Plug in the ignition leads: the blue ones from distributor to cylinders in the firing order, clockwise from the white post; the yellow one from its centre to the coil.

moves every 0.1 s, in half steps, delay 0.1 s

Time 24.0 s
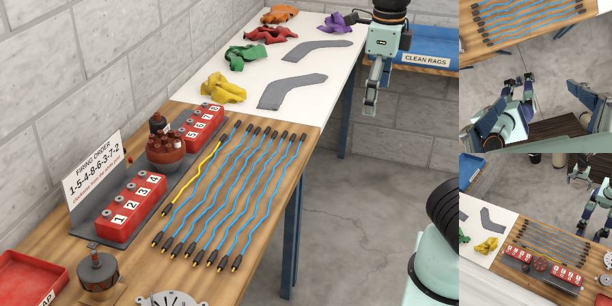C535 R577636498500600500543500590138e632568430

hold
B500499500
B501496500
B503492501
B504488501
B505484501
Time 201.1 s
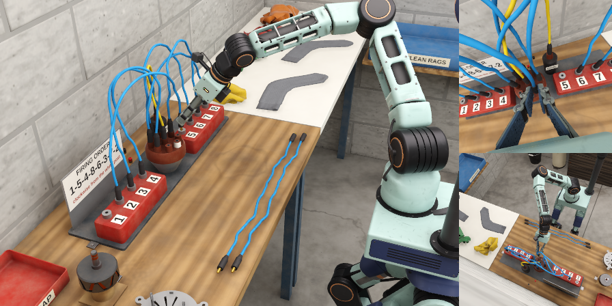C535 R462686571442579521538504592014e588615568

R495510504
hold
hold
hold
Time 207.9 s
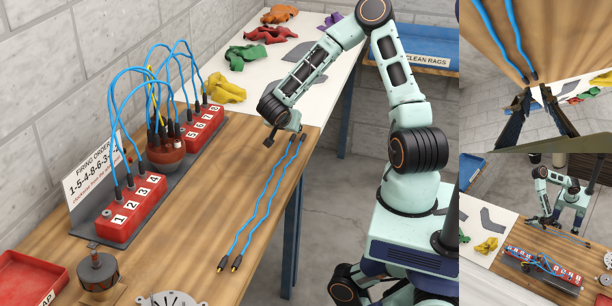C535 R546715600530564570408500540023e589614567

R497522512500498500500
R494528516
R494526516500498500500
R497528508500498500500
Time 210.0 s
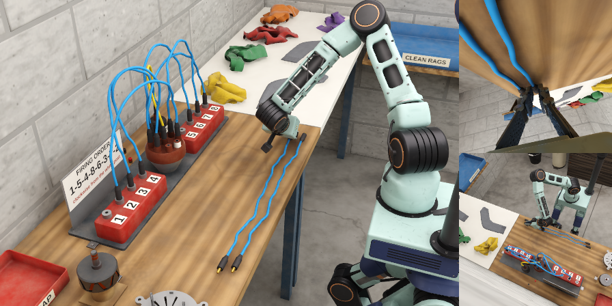C535 R545723603529567569409496542013e588619571

R488452497488520526500
R476458496489520527500
R464470495489522527500
R455480493489522527500
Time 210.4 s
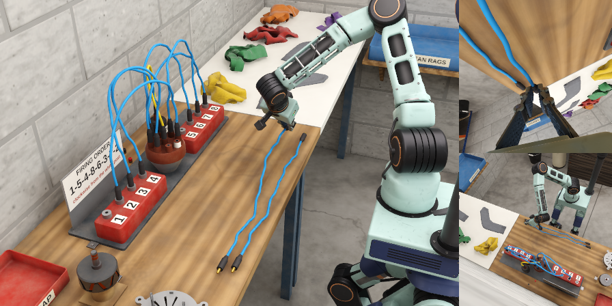C535 R540712602523579557420482558013e598612568

R450486493487522528500
R449488491487522528500
R447488492489522527500
R447488490489520527500
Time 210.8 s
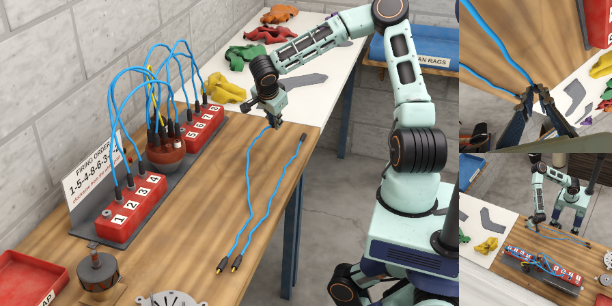C535 R530709601516587547434474571013e599614569

R447488492487520528500
R449488491488522530500
R447488492489522529500
R447486492489520527500
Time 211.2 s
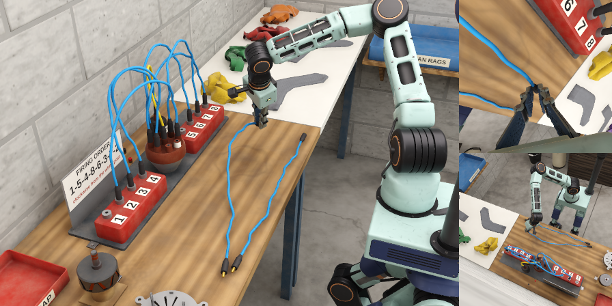C535 R518707599504593537454468583013e599616571

R447486492487520528500
R447486492487522528500
R449488491489522527500
R447488490488522530500
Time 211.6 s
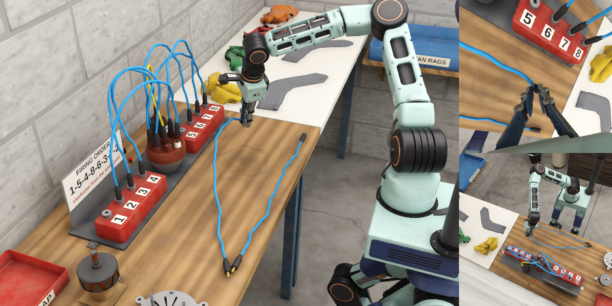C535 R507704597489595529474469592014e599618572

R447486490488522530500
R447486492487522528500
R447486492489520527500
R447486492489520527500
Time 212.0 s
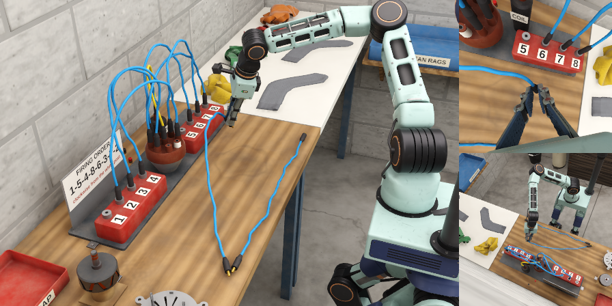C535 R494701595472593523499475597014e599620574

R447486492488522530500e502514510
R447486492488522530500
R447486492488522530500
R447486492489520527500
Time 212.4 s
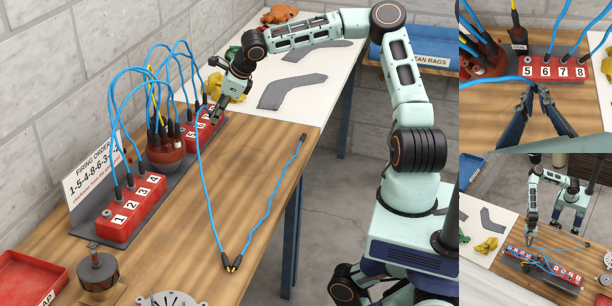C535 R482697593455587521520486597014e599622575

R445490497488520526500
R440492504490520525500
R435498513491516522500
R434504520493512519500
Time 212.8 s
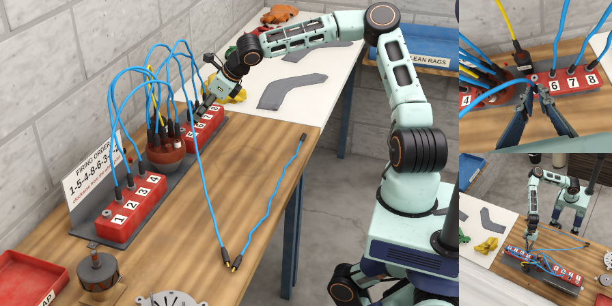C535 R471696593445580522534497594014e596623575

R448512520495508513500
R465516514497506508500
R484514508
R496508500
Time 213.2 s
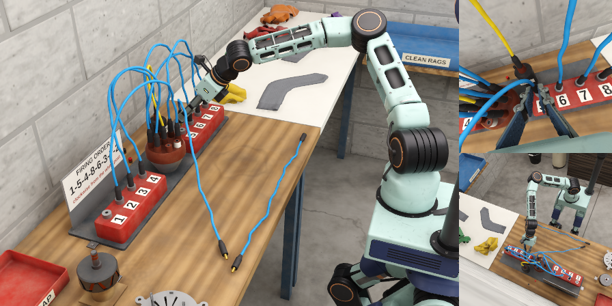C535 R460699597439576523539504592014e588628577

R502504499
R501502502
R501502502
hold
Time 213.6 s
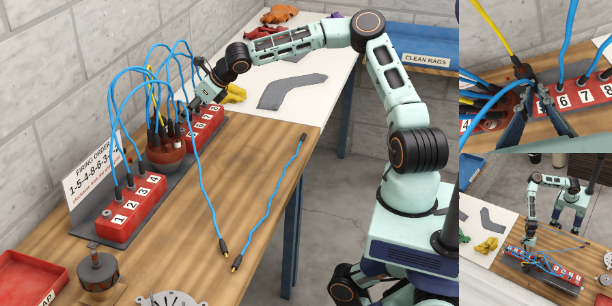C535 R460700597439576523539504592014e588628577

hold
hold
R503502501
R503504501502500499500
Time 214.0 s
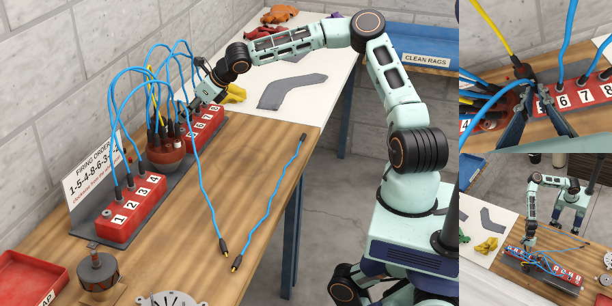C535 R460700597439576523539504592014e588628577

R503508501
R500510500
R500512500
R500514500
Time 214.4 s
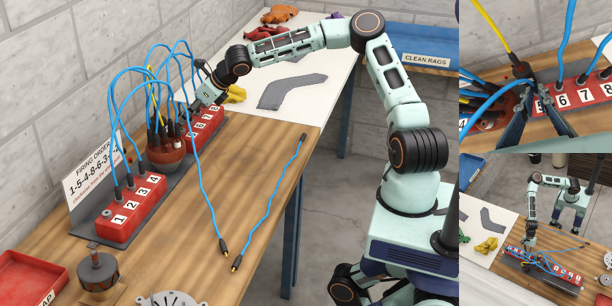C535 R461702597440576523539503592014e588628577

R501520497499500498500
R500526500498500496500
R502536499497500493500
R502544499494500492500
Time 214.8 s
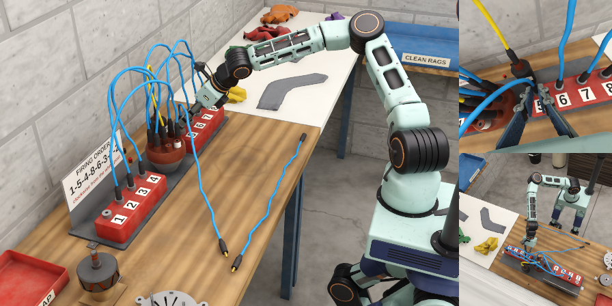C535 R461704597440576524539502592013e588629578

R502552499494500492500
R504562498493500490500
R504562498494500487500
R504552498
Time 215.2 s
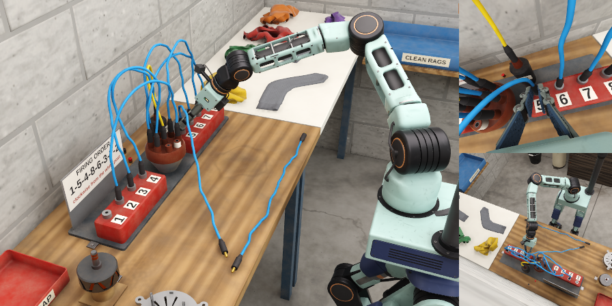C535 R461705597439576523539503592014e587630578

R502540499495502489500
R502526499495502494500
R500512500496500497500
R500498500499500498500
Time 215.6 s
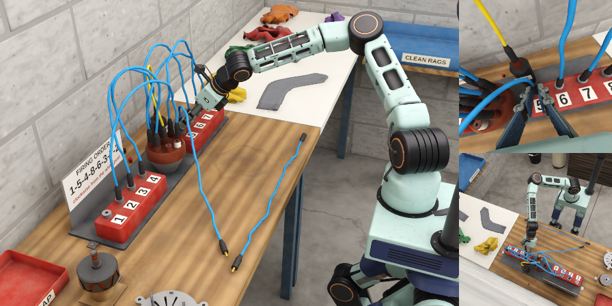C535 R461705597440576524539502592013e587630578

R498496501
hold
hold
R500496500500500500510
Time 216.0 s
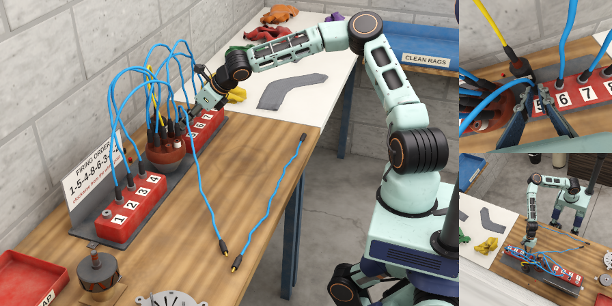C535 R461705597440577523539502592013e587630578

hold
hold
hold
R507500497e509504505
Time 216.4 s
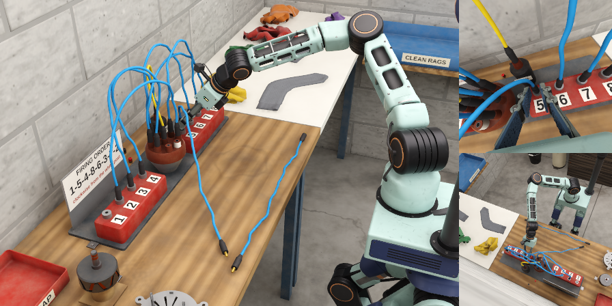C535 R461705597440576524539502592024e587629578

R520498491497502499500e517496503
R534494479494504496500
R546488465489506492500
R545490450484508485500
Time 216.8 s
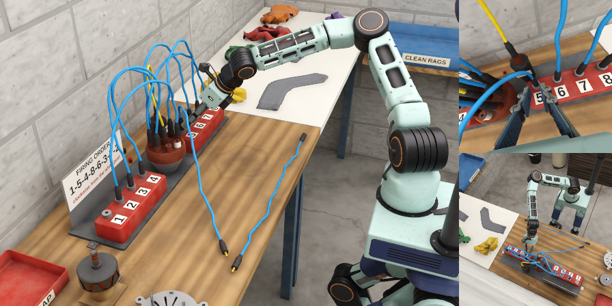C535 R467703593443579522541505591024e592626577

R535492437480510481500
R521494428478512477503
R514496422475514474500
R511496420472514473500
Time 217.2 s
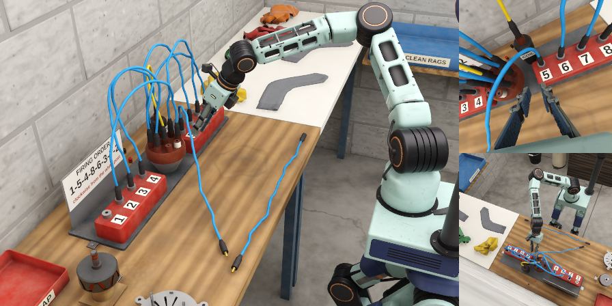C535 R473702580455588514549511586027e591623575

R512496422473514475500
R512494422475514474504
R511494424475514474500
R511496424473514475500
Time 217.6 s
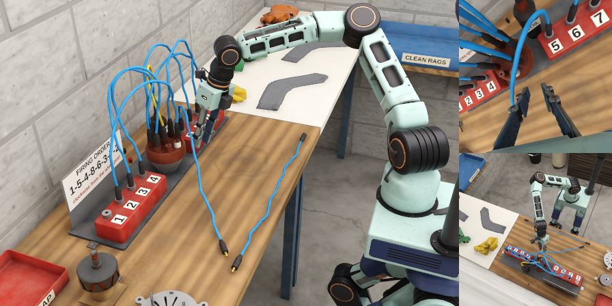C535 R476700561476597498563517576031e579622571

R512496422474514477500
R512496423475514476503
R512498422475514476500
R511504420473514475500e460526495
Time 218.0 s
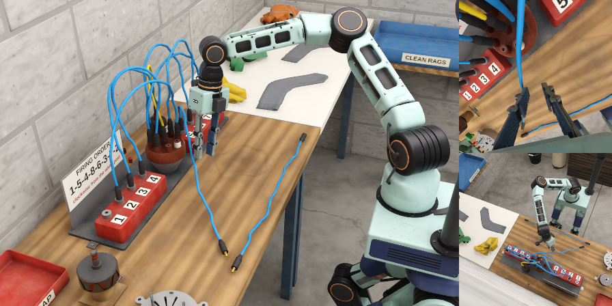C535 R478699544492598480574519565034e570625568

R513510414473514475500e462532498
R511514411475514476500
R513516405475514476500
R514520407474514477500
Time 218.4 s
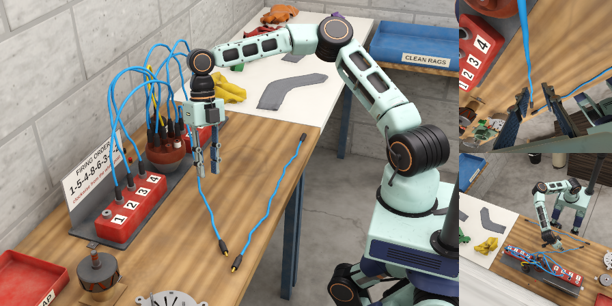C535 R481702524506592462583516553034e562631567

R514520407473514475500
R513518405473514475500
R513520405474516477500
R514520412476516478500
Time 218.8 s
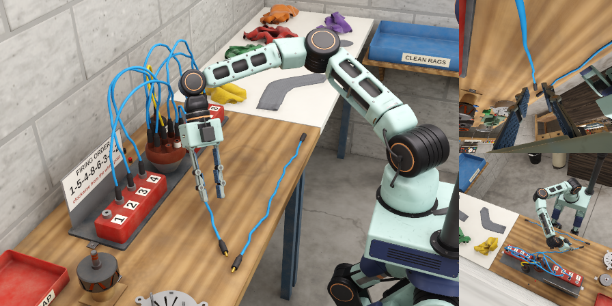C535 R483707503517581443591509540034e555638567

R512522417476514478500
R508526432478512482500
R506532453482508484500
R503530474489506490500e489526501
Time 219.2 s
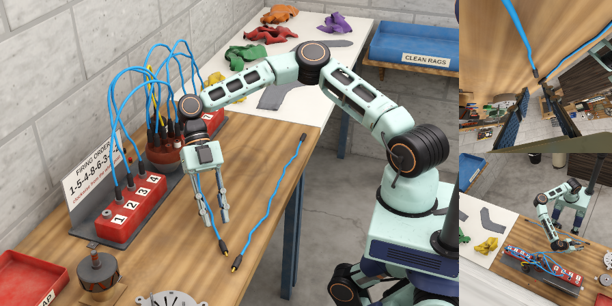C535 R485713488522568430595501531034e550648567

R500524491493504494500e495508498
R502514499e499498498
R500506500
hold
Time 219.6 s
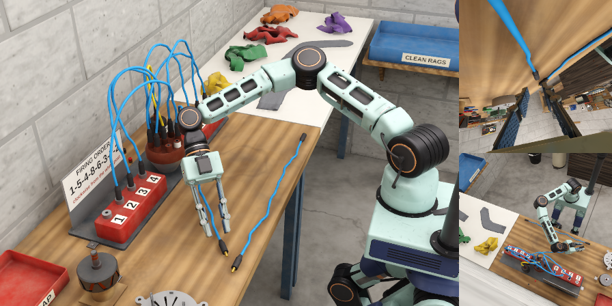C535 R486716487523565427596500529034e549649566

hold
hold
R505512497500502500497
R511522495500502500493
R513526494500502500500
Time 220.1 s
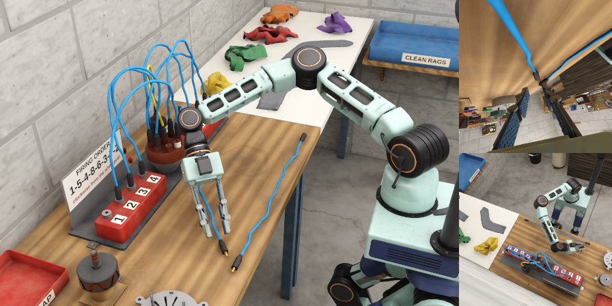C535 R486717487522565427596500529033e549649567

R512526492
R506528495
R502530499e495508498
R500522500e495496494
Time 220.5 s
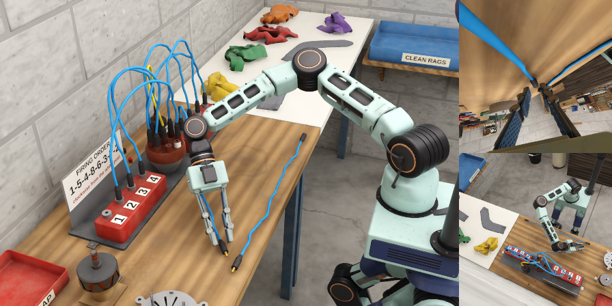C535 R488723485522565427596500528027e550651568

R500510500e497490495
R500504500e498492496
hold
hold
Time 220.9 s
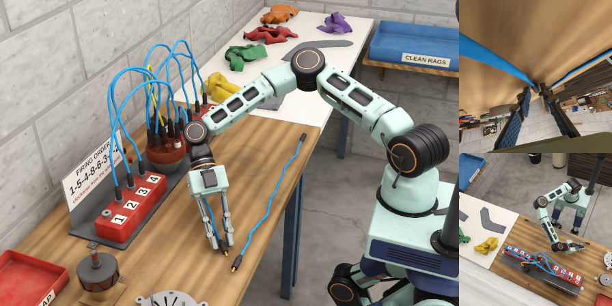C535 R488726485522564427596500528027e549650567

R500504500500500500490
R500504500500500500490
R500504500502500499490
R500504500502500499480
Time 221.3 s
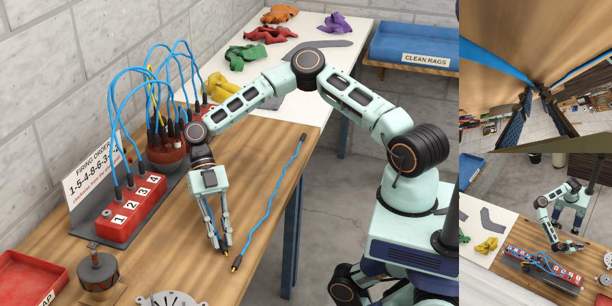C535 R488726485522564427596500528017e549650567

hold
hold
hold
hold
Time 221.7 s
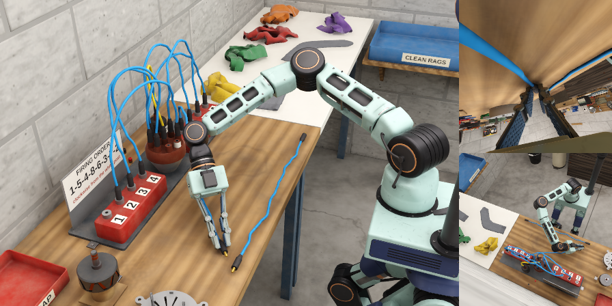C535 R488726485522565427596500528014e549650567

hold
hold
R501502502
R501494502504498503500
R501480502508496507500
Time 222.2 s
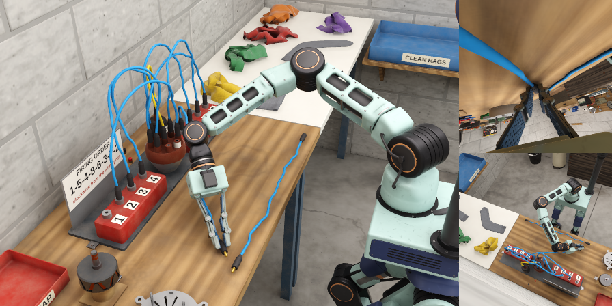C535 R488725485522566428596500529013e549649567

R498460501514492511500
R495448504518488516500
R492446517523486520500
R490452531524486522500
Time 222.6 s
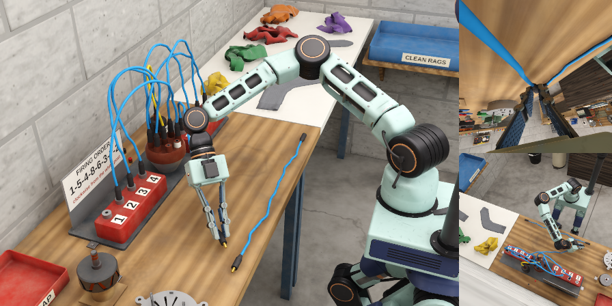C535 R487715487518577439593507536013e551636562

R487462544524484522500
R484472554525484521500
R481476558525486521500
R481476558524486522500
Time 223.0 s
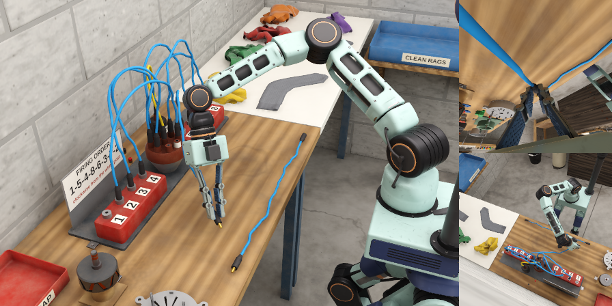C535 R484709497512588454587513547013e555627560

R483476557524484522500
R481476558525486521500
R481474558526486523500
R483476557525484521500
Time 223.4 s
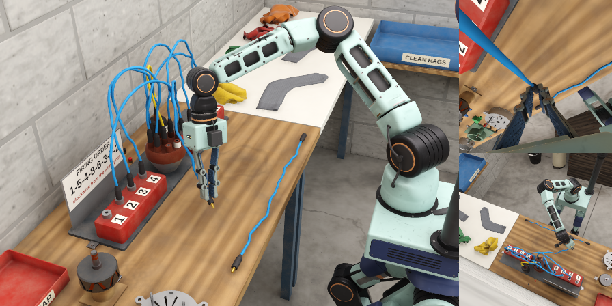C535 R480703509500596472579517559013e560618557

R482476560525484521500
R479476559524486522500
R481476558524486522500
R483476557526486523500
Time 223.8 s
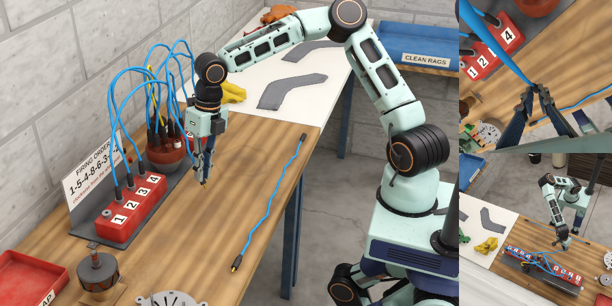C535 R476698522486599490568517571013e567611554

R481474558526486523500
R481474558524486522500
R481474558524486522500
R481474558526486523500
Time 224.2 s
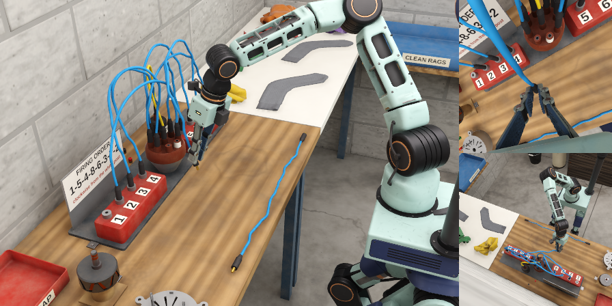C535 R472692537468594508556512582013e576604551

R481474558526486523500
R481476558524486522500
R473478555523486520500
R462484551522488518500
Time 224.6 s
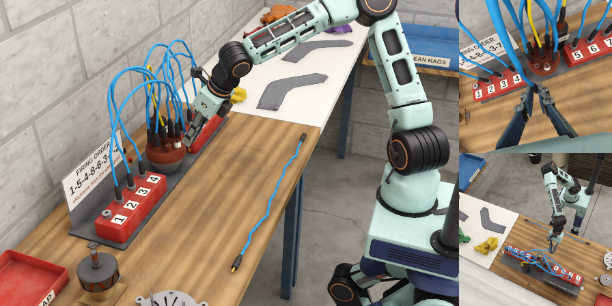C535 R468687548453586519546505589013e582600549

R449496542516490515500
R441504534512492512500
R452512525509496509500
R469514515505498506500
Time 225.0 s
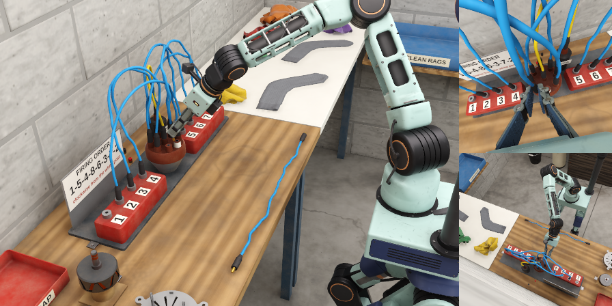C535 R457686557444579525539499592013e579602550

R486512507
R495510503
R500506500
hold
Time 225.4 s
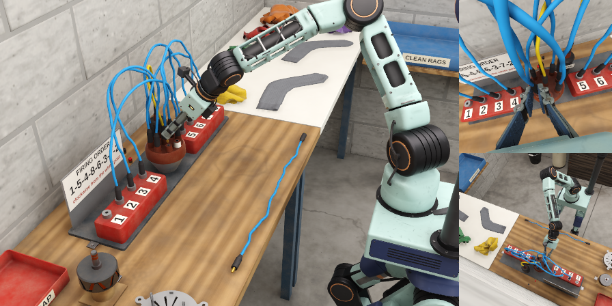C535 R454689558442577526539499592013e576604551

hold
hold
R503502501496500502500
R504504503495500503500
R504508503495500503500
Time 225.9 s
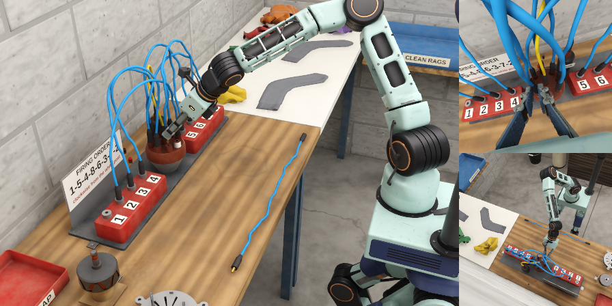C535 R454689558441577525539500592013e576604551

R500510500
R500512500
R500516500
R502522499499500498500
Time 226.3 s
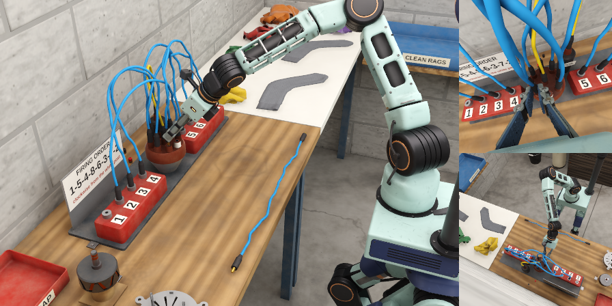C535 R454692558441577523539502592013e576605553

R502528499498500496500
R503538501497500493500
R504542500496500491500
R504552500495500489500
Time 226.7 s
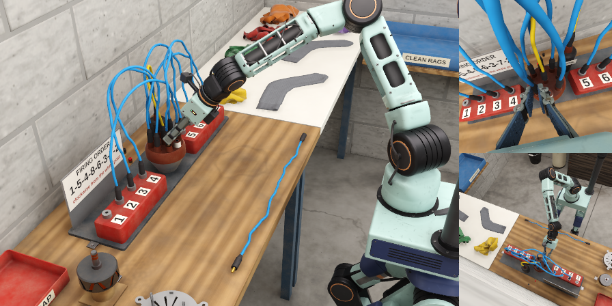C535 R454694558440577523539502592013e575606553

R504560500496500486500
R504554500
hold
R504540500495500489500
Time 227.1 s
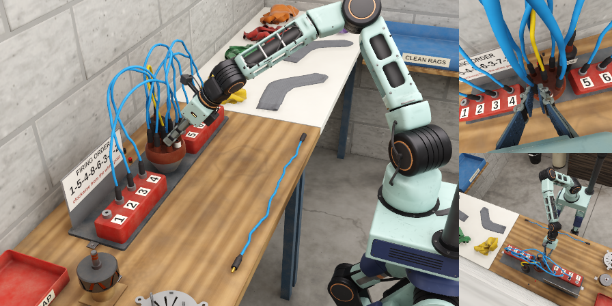C535 R454695558440577524538501592013e574606554

R503526501497502493500
R503512501498502496500
R501500502499500498500
R500498500
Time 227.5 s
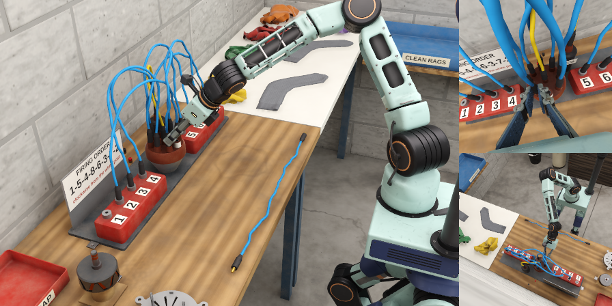C535 R454695558440577524539502592013e575605553

R500496500
hold
hold
R500498500500500500510
